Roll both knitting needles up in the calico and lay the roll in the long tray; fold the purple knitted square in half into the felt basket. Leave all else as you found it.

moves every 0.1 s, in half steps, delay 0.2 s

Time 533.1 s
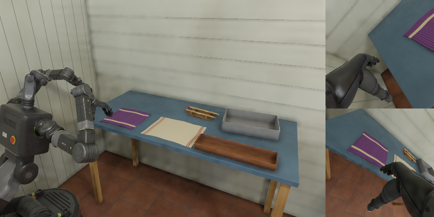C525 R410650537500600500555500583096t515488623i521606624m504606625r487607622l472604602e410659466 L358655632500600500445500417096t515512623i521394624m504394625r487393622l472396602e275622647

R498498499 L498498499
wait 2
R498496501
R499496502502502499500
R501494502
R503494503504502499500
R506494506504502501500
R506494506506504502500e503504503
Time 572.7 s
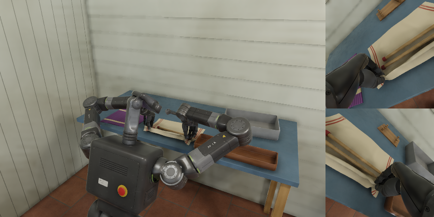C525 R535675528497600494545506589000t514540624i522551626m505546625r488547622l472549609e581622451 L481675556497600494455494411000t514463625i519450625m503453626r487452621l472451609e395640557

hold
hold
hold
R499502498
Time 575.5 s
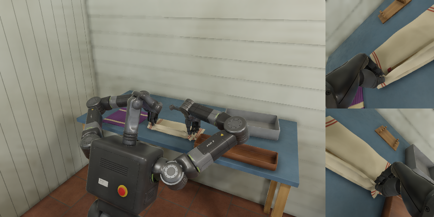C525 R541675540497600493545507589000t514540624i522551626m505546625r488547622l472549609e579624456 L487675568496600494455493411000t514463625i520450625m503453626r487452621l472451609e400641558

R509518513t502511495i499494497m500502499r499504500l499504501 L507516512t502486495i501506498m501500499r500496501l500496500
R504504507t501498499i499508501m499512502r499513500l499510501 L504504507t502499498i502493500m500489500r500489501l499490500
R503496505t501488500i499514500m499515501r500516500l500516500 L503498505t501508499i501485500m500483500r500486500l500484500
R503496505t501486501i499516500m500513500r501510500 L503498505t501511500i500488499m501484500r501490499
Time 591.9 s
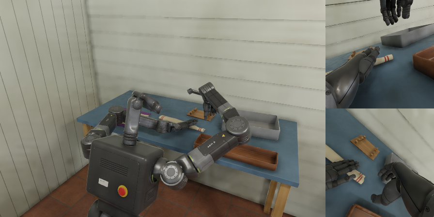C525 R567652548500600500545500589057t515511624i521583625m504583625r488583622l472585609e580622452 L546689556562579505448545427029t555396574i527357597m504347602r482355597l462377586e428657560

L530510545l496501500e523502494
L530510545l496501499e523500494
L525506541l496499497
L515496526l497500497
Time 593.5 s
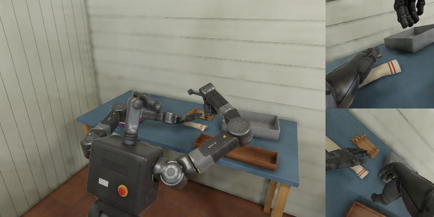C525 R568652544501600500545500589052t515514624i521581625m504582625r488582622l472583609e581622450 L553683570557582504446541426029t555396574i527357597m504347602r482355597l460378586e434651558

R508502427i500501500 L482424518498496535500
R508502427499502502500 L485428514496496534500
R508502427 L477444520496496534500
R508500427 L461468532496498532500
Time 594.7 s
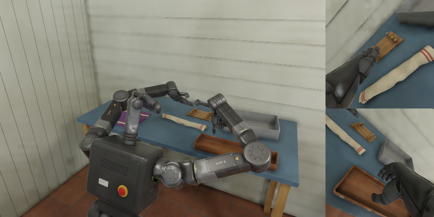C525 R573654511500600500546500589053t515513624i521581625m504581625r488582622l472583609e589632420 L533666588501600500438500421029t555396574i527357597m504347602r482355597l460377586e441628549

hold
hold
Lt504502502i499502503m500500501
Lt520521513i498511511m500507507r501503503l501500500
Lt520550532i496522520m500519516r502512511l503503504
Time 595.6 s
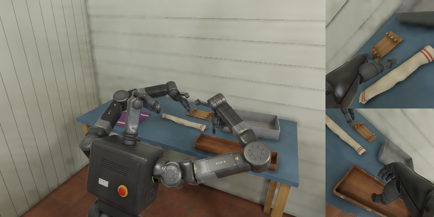C525 R573653511500600500546500589053t515513624i521581625m504581625r488582622l472583609e589632420 L533665587500600500438501421065t568460615i522384620m504375622r485371611l464383592e441628549

Lt483515497r501509503l502505504
Lt492503499m500504500r500504501
L496502499t496492500i500506501m500507500r500508501l501505503
L496510499t498486501i500511501m500512500r500512500l501509505
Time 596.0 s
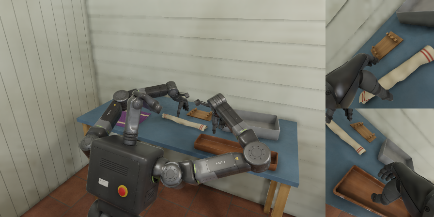C525 R573653511500600500546500589053t515513624i521581625m504581625r488582622l472583609e589632420 L533665588500600500438501421096t518511624i521394624m504393625r487392621l471395602e441628549

L496516499500498500500t499487500i500514501m500512500r500512500e502502501
L496516501t500491500i500512500m500512500r500511500l501508503
L496514499i500505500m500505500r500505500l501509503
L494516498i500504500m500505500r500505500l500502501
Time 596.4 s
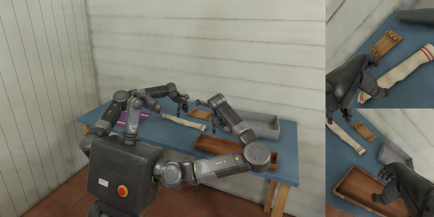C525 R573653511500600500546500589053t515513624i521581625m504581625r488582622l472583609e589632420 L533668588500600500439500421073t515496625i521408626m504406625r487406622l472404607e440628550

L494518498t500497500i500501500m499500500r500504500l500503501
L496518499t500492500i500503500m500501500
L496520499498500501500t500499500i500501500
L496524499t500495500i500504500m500504500
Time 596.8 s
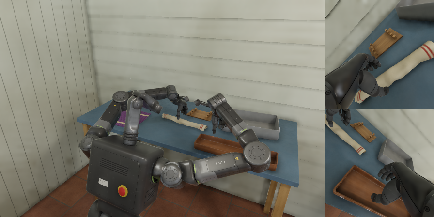C525 R573653511500600500546500589053t515513624i521581625m504581625r488582622l472583609e589632420 L533672588500600501439501421064t515491625i521413626m504411625r487412622l473410609e440629550

L496528499t500504500i501500500m500503500
L496532499t500501500i501500500m500501500l500501500
L496528499t500496500i500505500m500505500r500506500l500506500
L498518499t500489500i500511500m500510500r500512500l500512500
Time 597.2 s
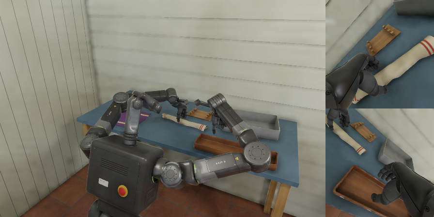C525 R573653511500600500546500589053t515513624i521581625m504581625r488582622l472583609e589632420 L532677588499600499439499421059t515489625i521415626m504414625r487413622l473412609e439632551

L498506499t500489500i500512500m500512500r500512500l500511500
Lt500490500i500512500m500512500r500512500l500511500
Lt500490500i500513500m500512500r500512500l500511500
Lt500490500i500513500m500513500r500512500l500512500
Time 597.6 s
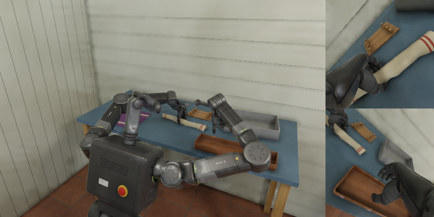C525 R573653511500600500546500589053t515513624i521581625m504581625r488582622l472583609e589632420 L532681587500600499439499421038t515479625i521427626m504425626r487425622l473425609e439634552

Lt500489500i500507500m500511500r500506500l500505500
Lt500498499i499506499m500507499r500506500l500505500
Lt500491497i499508498m500504498r500508500l500507500
Lt501484496i499512497m500505498r500509500l500508500
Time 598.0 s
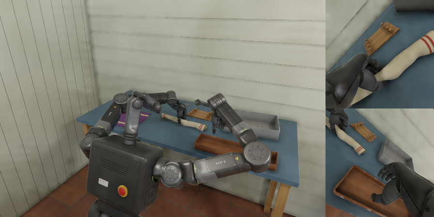C525 R573653511500600500546500589053t515513624i521581625m504581625r488582622l472583609e589632420 L532681587500600499439499421024t515475626i522436627m504437627r487437622l472436609e439634552

Lt501478495i500513497m500506498
Lt501480495i500512497r501505498
Lr501505498l501502499
Lt500486496
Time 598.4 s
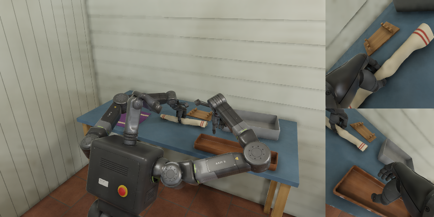C525 R573654511500600500546500589053t515513624i521581625m504581625r488582622l472583609e589632420 L532681588499600499439499421011t516468624i521442626m504442625r487444623l472444610e439634552

Lt499491498i499507498r500501500
Lt499494498i499506498m500500501l500499500
hold
Lt499494499
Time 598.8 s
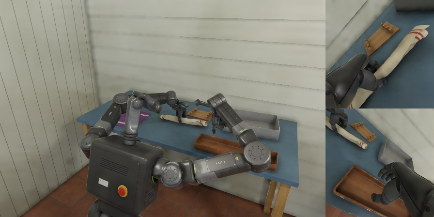C525 R573653511500600500546500589053t515513624i521581625m504581625r488582622l472583609e589632420 L532681587499600499439499421010t516467624i521442626m504443624r488447622l473445609e439634552

Lt499495499i500505499
hold
hold
Lm500501499
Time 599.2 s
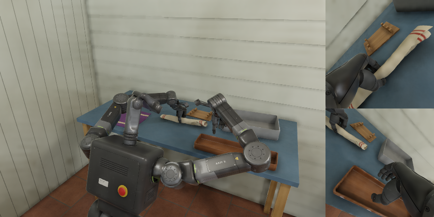C525 R573653511500600500546500589053t515513624i521581625m504581625r488582622l472583609e589632420 L532681587499600499439499421010t516468625i521442626m504443625r488447622l472443609e439634552

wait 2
Lt499495499
L498486499t499496499i500504499
L496464499m500499500e507482492
L496442499
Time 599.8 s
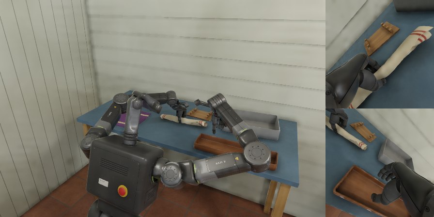C525 R573653511500600500546500589053t515513624i521581625m504581625r488582622l472583609e589632420 L532681588499600499439499421010t516469625i521442626m504443625r488447622l472443609e439634552

L497432497t500496499
L499430496500498500500
L497430495501496498500i500503499
L495434490501490498500
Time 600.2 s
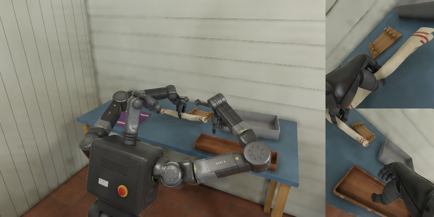C525 R573653511500600500546500589053t515513624i521581625m504581625r488582622l472583609e589632420 L532670587500600499439499421011t516469625i521443626m504442625r488447622l472443609e440630550

L492440479500480500500
L492450466502472501500e515460471
L490460457502468501500
L487474452500466500500
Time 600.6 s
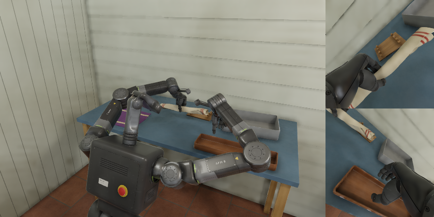C525 R573653511500600500546500589053t515513624i521581625m504581625r488582622l472583609e589632420 L532658584500600500447500415011t516469625i522443626m504442625r488447622l472443609e441624547

L487486448500466500500
L487496446500468500500
L487498446500470500500m500501500
L488498457500476500500
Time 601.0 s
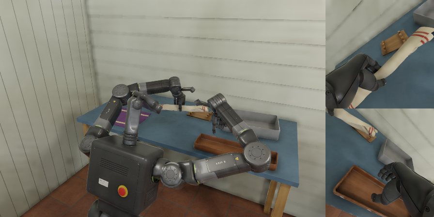C525 R573653511500600500546500589053t515513624i521581625m504581625r488582622l472583609e589632420 L530653575500600500469501405011t516469625i522443626m504442625r488447622l472443609e443617542

L492496479500486500500
hold
hold
hold
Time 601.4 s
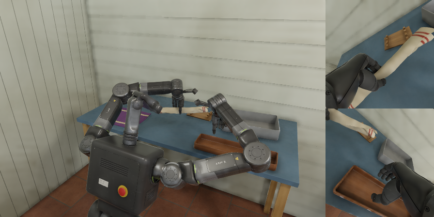C525 R573653511500600500546500589053t515513624i521581625m504581625r488582622l472583609e589632420 L528653568500600501483501401011t516469625i522443626m504443625r488447622l472443609e444613539

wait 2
B500500499
B500499497
B499497494
B499496492
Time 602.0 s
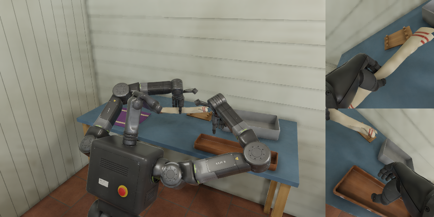C525 R573653511500600500546500589053t515513624i521581625m504581625r488582622l472583609e589632420 L529653568500600500483500401011t516469625i522443626m504443625r488447622l472443609e444614539

B499495490
B499494487
B498493485
B498492484
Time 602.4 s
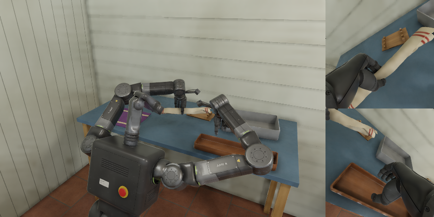C525 R576653508500600500548500588053t515513624i521581625m504581625r488582622l472583609e590632416 L533653565500600500481500402011t516469625i522443626m504443625r488447622l472443609e448614538

B498492484
B498492483
B498492482
B498492482
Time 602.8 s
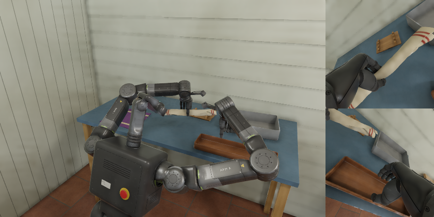C525 R581653500500600500552500585053t515513624i521581625m504581625r488582622l472583609e591632408 L541653559500600500476500403011t516469625i522443626m504443625r488447622l472443609e455614536

B498492484
B498493485
B498494487
B498495488
